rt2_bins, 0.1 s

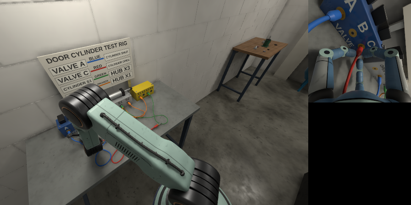R 668 13 44, 91 -24 -34, -6 -88 48, 17, tips 0 -18 132, 13 7 132, -15 8 131. Base. Camera 20 143 704, 44 -59 -68, -80 -59 0

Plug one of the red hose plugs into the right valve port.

0 125 128 131 128 128 128 201 128 129 127 128 128 128 129 128 127 128 128 128
